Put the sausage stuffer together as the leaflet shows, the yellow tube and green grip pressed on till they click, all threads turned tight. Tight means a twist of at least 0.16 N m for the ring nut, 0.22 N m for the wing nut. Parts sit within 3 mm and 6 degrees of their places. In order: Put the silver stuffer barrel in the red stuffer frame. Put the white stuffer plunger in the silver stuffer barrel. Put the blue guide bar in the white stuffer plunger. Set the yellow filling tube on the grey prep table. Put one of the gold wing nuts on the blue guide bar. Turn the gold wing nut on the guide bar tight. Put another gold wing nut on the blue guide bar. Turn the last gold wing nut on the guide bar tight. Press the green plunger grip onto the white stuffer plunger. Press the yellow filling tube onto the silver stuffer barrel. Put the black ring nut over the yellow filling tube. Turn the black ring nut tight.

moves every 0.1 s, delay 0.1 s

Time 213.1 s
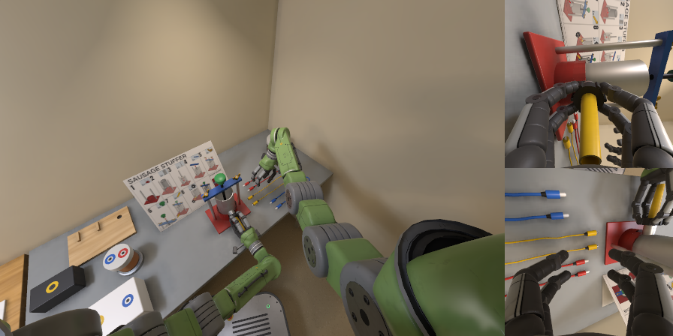C548 R516668385471593479425464444059t518462647i518537647m482538647r482462647e542607321 L483684341441500581508401506027t518521646i518479646m482478646r482521646e470641250

L500499498483500522500
L500499498473500536500t500491496i500515495m500514495r500486495
L500499498469500543500t500499499i500503499m500502499r500498499
L500499499468500544500t500501500i500499500m500499500r500501500
L500499499468500543500t500502500i500499500m500499500r500501500
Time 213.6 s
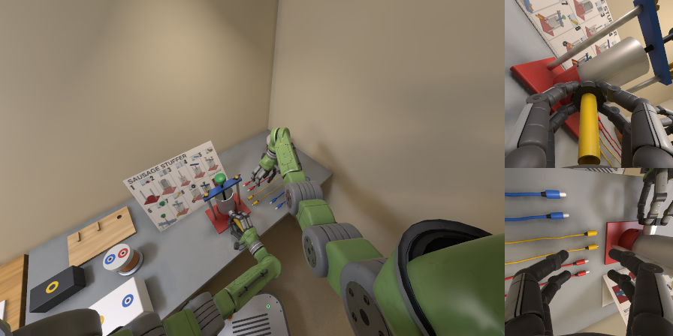C548 R516668385471593479425464444059t518462647i518537647m482538647r482462647e542607321 L483684341441500581549421536027t518521646i518478646m482478646r482521646e470640250

L500499499468500543500t500501500r500501500
L500500499468500543500
L500500499469500543500
L500499499469500542500
L499499499468500542500
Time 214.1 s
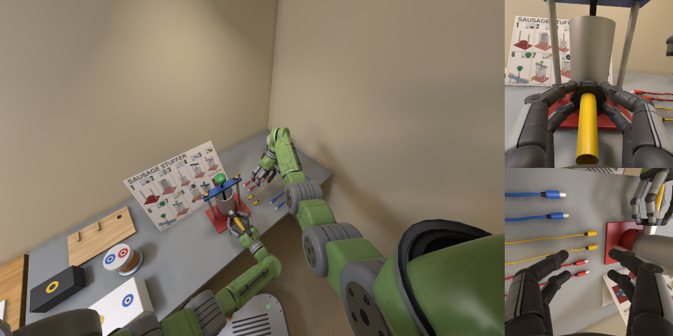C548 R516668385471593479425464444059t518462647i518537647m482538647r482462647e542607321 L483684342441500581580507559031t518523646i518476647m482476646r482523646e471639252

L499499499468500543500i500502499
L500500499468500543500
L500500499468500543500
L499500499468500543500
L499500499468500543500m500501499r500499500
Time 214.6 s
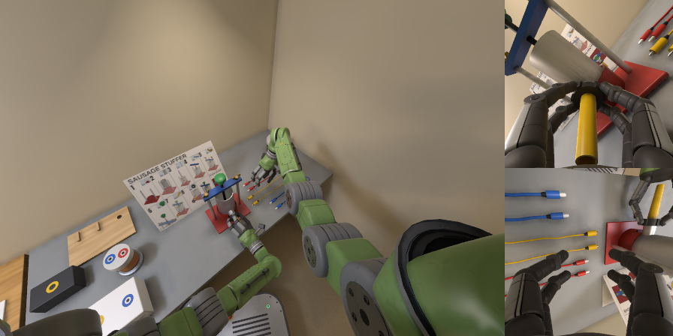C548 R516668385471593479425464444059t518462647i518537647m482538647r482462647e542607321 L483684342441500581540587530031t518523646i518476646m482476646r482523646e473637253

L499500499468500542500t500505501i500497500m500496500r500504500
L499500499468500542500t500511501i500491500m500490500r500509501
L499499499473500536500i500490500m500489500
L500499499485500520500t500505500i500492500m500493500r500506500
Li500497500m500498501
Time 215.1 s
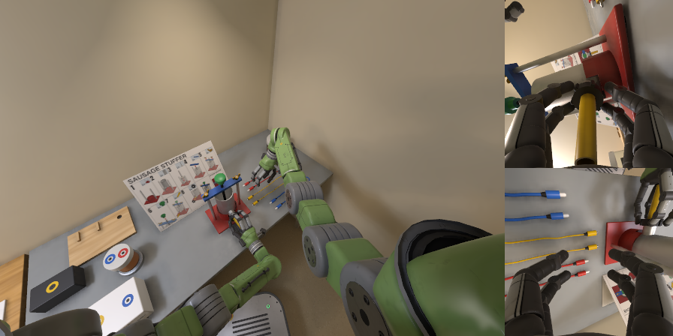C548 R516668385471593479425464444059t518462647i518537647m482538647r482462647e542607321 L483684342441500581468592476047t518532647i518469646m482469646r482530647e474634254

Li500500501
Li500501500r500501500
L499499499505500494500m500501500
Re500500501 L500499499517500478500i500501500e501500501
L500499499528500464500
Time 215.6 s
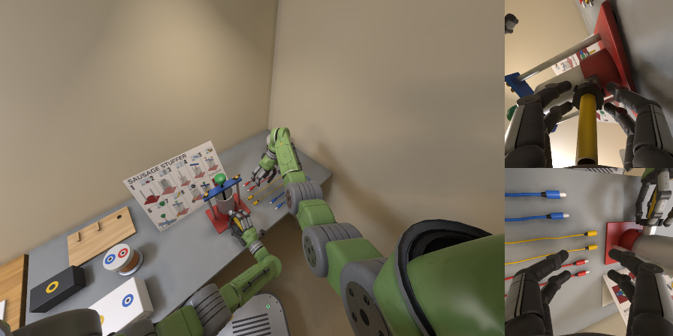C548 R516668385471593479425464444059t518462647i518537647m482538647r482462647e542607321 L483684342441500580465590474051t518533647i518466646m482466647r482533646e474634254

L500499499532501458500
L499499499532501457500
L499499498532500457500
L499499499531500457500
L500499499532500457500
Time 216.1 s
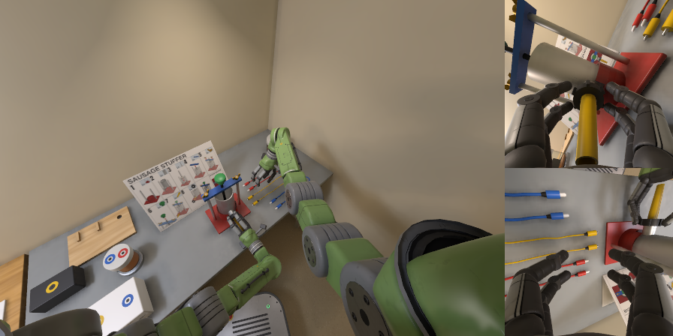C548 R516667385471593479425464444059t518462647i518537647m482538647r482462647e542607321 L483684342441500581536589527050t518533647i518467647m482467647r482533646e473636253

L499499499532500458500
L499499499532500458500
L499499499532500457500
L499499498531500457500
L499499498532500457500
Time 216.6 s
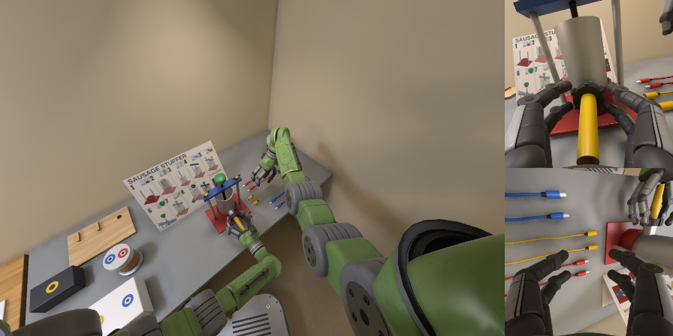C548 R516668385471593479425464444059t518462647i518537647m482538647r482462647e542607321 L483684342441500581580512559050t518533647i518467647m482467647r482533646e471638252

L499500498532500458500
L499499499532500457500t500499500i500501500m500501500r500499500
L499499499532500457500t500494499i500509499m500509499r500491499
L499500499532500458500t500496500i500504500m500504500r500496500
L500500499532500458500t500495500i500505500m500505500r500496500
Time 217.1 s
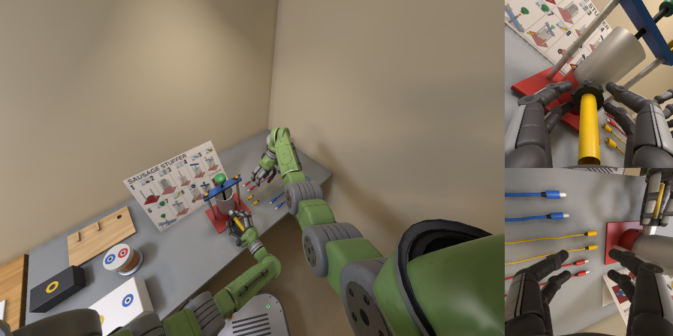C548 R516667385471593479425464444059t518462647i518537647m482538647r482462647e542607321 L483684342441500581553424539046t518531647i518469647m482469647r482531646e470640251

L500499499527500464500t500493500i500499500m500499500r500501500
L499499499515500479500t500495498i500508498m500508498r500492498
Lt500490497i500518495m500518495r500482495
Lt500489496i500522493m500522493r500481494
L500499498495500507500t500489497m500521494r500481495
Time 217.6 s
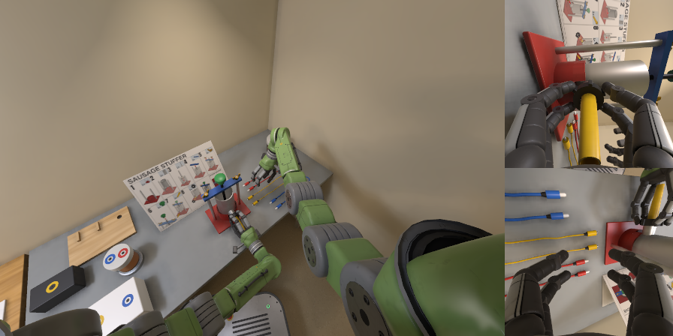C548 R516667385471593479425464444059t518462647i518537647m482538647r482462647e542607321 L483684342441500581508400506037t519526646i518473646m482472646r482527646e470641251

L500499498483500523500t500493498i500516496m500516496r500483496
L500498499473500536500i500517495m500517495r500482495
L500498499469500542500t499493498i500518495m500518495r500480494
L500498499469500543500t499492497i500520493m500520493r500477493
L500499499469500543500t499490497i500523492m500523492r500475492
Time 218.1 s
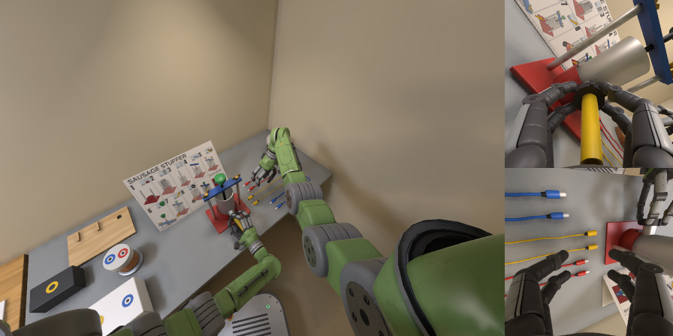C548 R516667385471593479425464444059t518462647i518537647m482538647r482462647e542607321 L483684342441500581550421536031t519521645i518475646m482474646r482528646e470640251

L500499499468500543500
L499499499468500543500
L499499499469500542500
L500499499469500542500i500522492m500513495r500476492
L500499499468500543500t499491497i500521493m500512496r500477493
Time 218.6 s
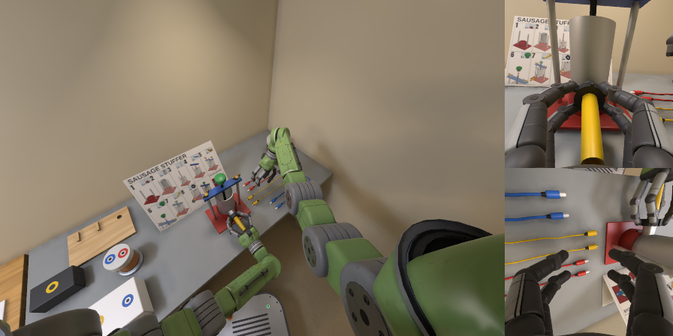C548 R516667385471593479425464444059t518462647i518537647m482538647r482462647e542607321 L483684342441500581581507559030t519521645i518475646m482480645r482527646e471639251

L499500499468500543500
L499500499468500543500t499492497i500520493m500511496r500479493
L499500498469500543500
L499500498469500543500
L499500498468499543500
